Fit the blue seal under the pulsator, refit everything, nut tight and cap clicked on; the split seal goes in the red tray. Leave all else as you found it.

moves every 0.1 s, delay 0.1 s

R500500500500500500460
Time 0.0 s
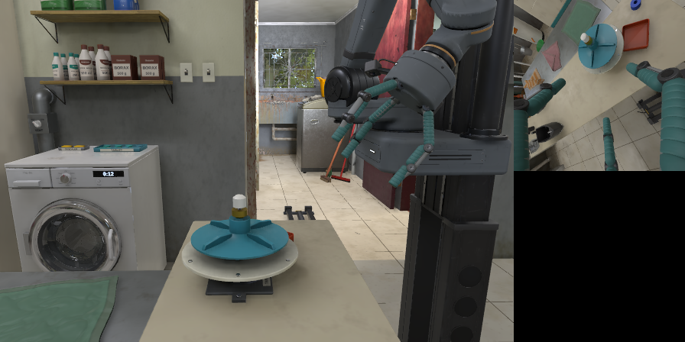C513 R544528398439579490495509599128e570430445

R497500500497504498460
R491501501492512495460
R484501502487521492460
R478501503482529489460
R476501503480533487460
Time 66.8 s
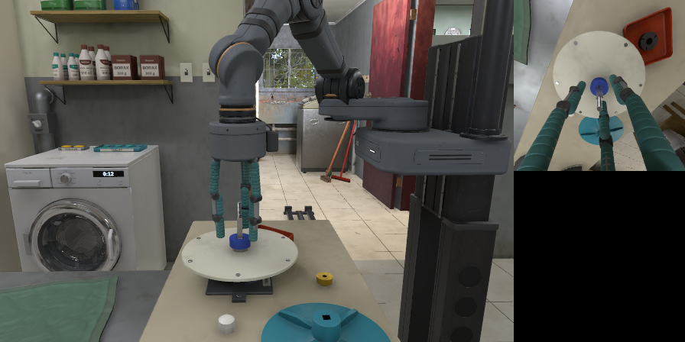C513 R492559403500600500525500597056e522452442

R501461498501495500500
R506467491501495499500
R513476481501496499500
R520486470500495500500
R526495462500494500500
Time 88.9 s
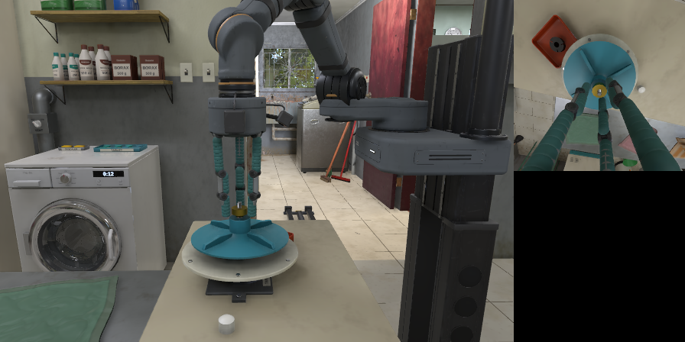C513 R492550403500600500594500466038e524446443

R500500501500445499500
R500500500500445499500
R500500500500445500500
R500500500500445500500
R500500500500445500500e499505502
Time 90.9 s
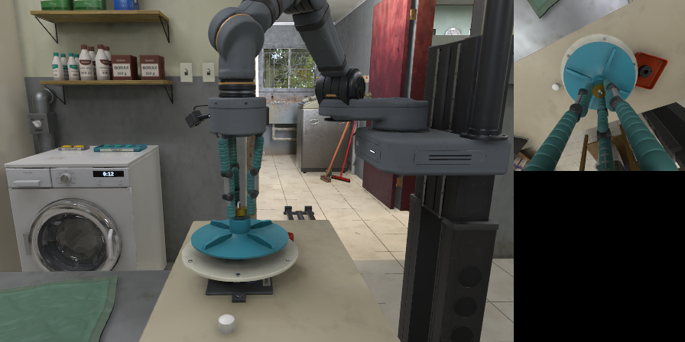C513 R492550403500600500466500594027e524448444

hold
hold
R500500501500523500500
R500500501500546500500
R500500501500555500500
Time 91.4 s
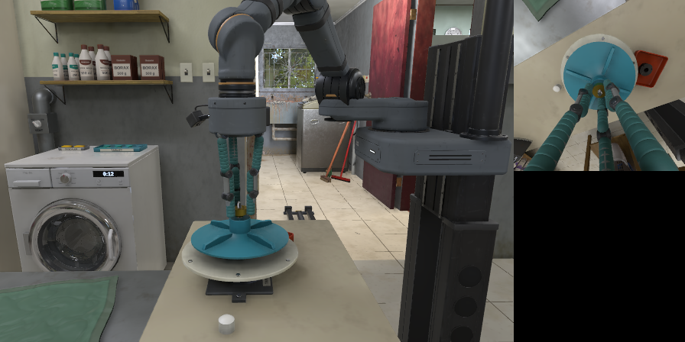C513 R492550403500600500488500599027e524448444

R501500501500556500500
R501500501500555500500
R501500500500555501500
R501500500501556501500
R501500500501555501500
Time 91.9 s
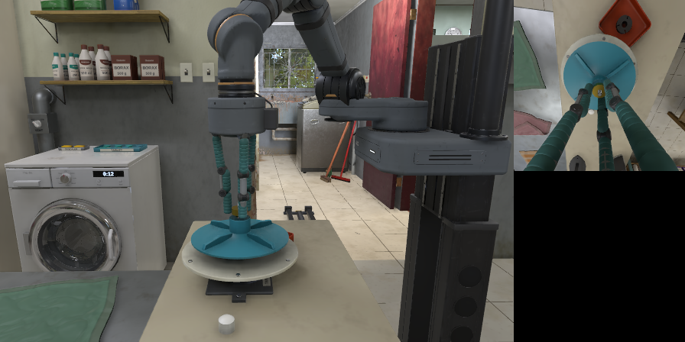C513 R492550403500600500573500568027e524447444

R500500500501555501500
R500500500501555501500
R500500500501555501500
R500500500501555501500
R500500500501555501500e501501500
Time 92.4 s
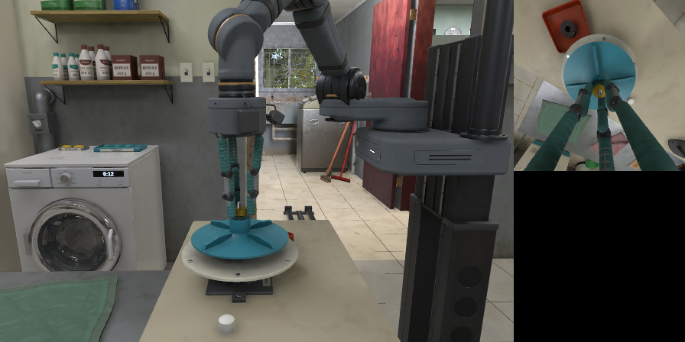C513 R492550403500600499596500471027e524446443

R500500500501555500500
R500500500501555500500
R500500500501555500500
R499500500501555500500
R499500500501555500500
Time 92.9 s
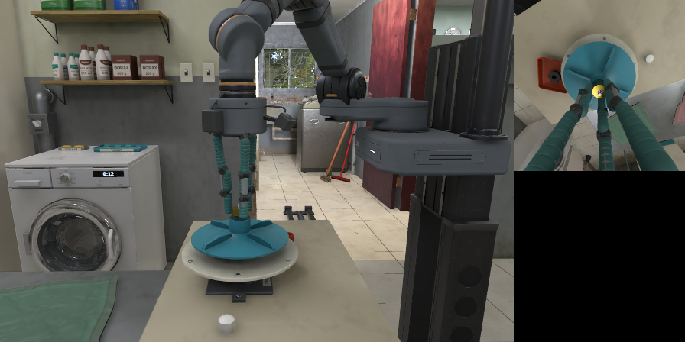C513 R492550403500600499523499403027e524446443

R499500500501556500500
R499500500501556500500
R499500500501555500500
R499500501501555500500
R499500501501556500500
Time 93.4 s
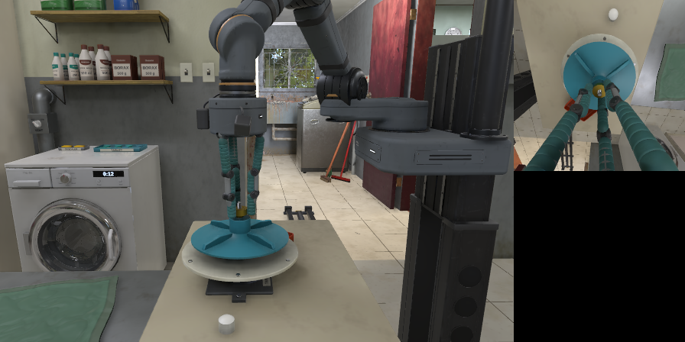C513 R492550403500600499421499439027e524445442

R499500501501555500500
R500500501501554500500
R500500501501555500500
R500500501501556500500e499502500
R500500501501552500511
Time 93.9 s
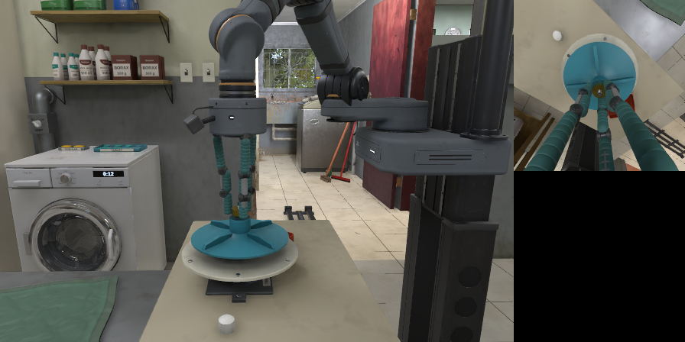C513 R492550403500600499407500537027e524445442

R500500501501532499500
R500500500
R500500499500501500500
R500500499500496500500
R501500500500477500500
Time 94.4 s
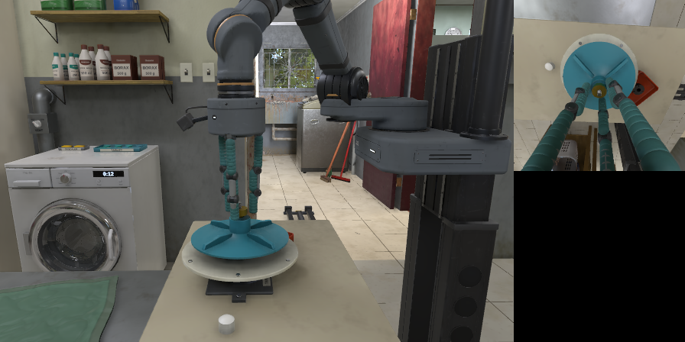C513 R492550403500600500428500570038e524445442

R500500500500456500500
R500500500500447500500
R500500500500445500500
R500500500500445499500
R500500500500445499500
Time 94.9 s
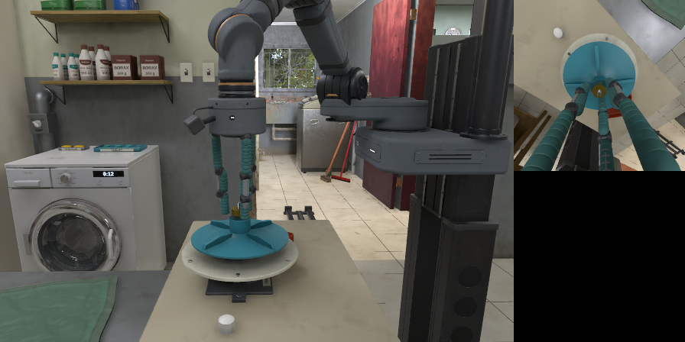C513 R492550403500600500400500491038e524446442

R500500500500445500500
R500500500499445500500
R500500500499445499500
R500500500500445499500
R500500500500445500500
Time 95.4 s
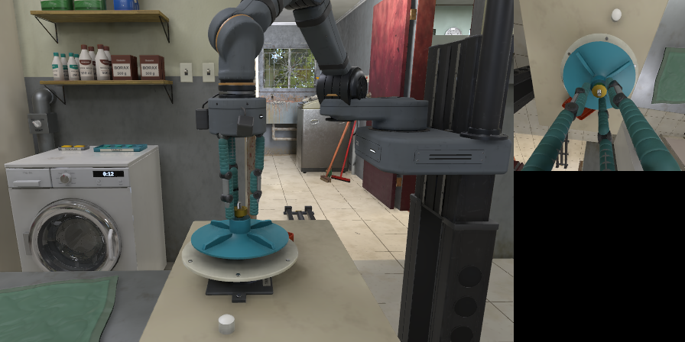C513 R492550403500600500457500410038e524446442

R500500500500445500500
R500500500500445499500
R500500500500445499500
R500500500500445499500
R500500500500444500500
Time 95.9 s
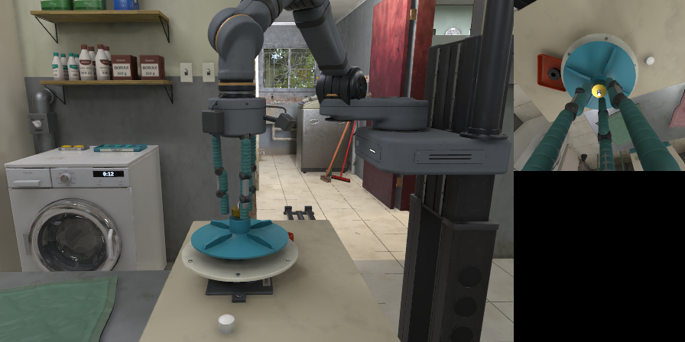C513 R492550403500600500547500412038e524446442

R500500500500445500500
R500500501500445499500
R500500500500445499500
R500500500500445499500
R500500500500445500500
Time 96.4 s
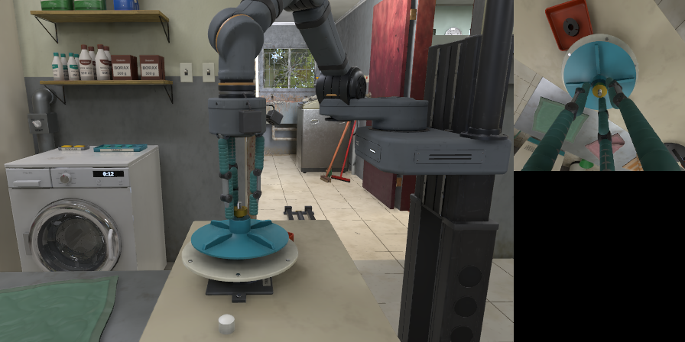C513 R492550403500600500600500497038e524446443

R500500500500444500500
R500500500500446499500e499504502
R500500500500445499500
R500501500500445500500
R500500500500445500500
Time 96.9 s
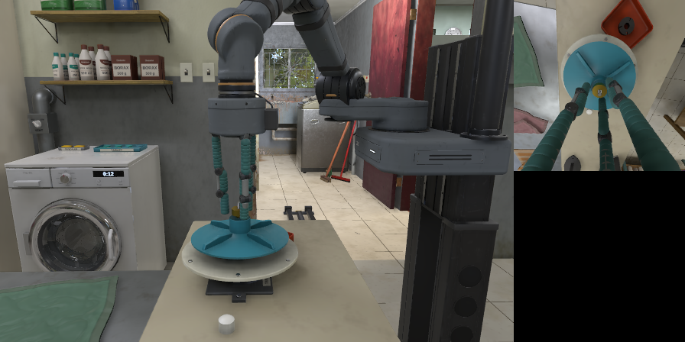C513 R492550403500600500553500585038e524448444

R500500500500445499500
R499500500500450499500
R500500500500469500500
hold
hold
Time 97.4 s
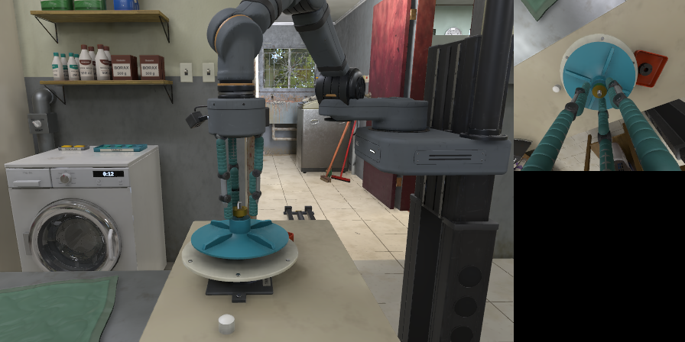C513 R492551403500600500467500594038e524448444

R499500500500500500462
R499500500
hold
hold
hold
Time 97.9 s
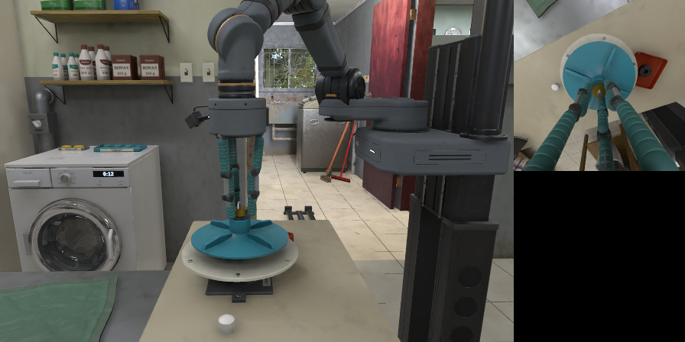C513 R492551403500600500466500594028e524448444

hold
hold
hold
hold
hold
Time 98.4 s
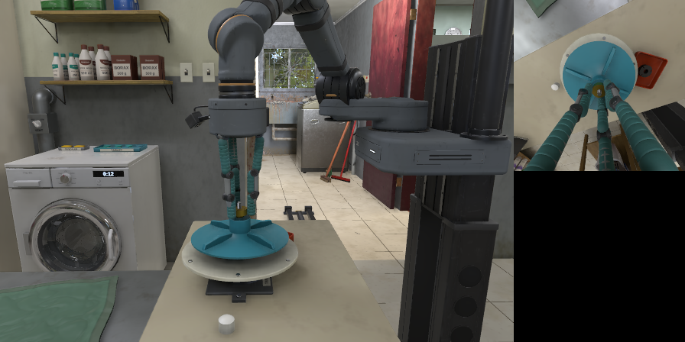C513 R492551403500600500466500594027e524448444

R499500500500523500500
R499500500500546501500
R499500500500554501500
R499500500500555501500
R499500500500555501500
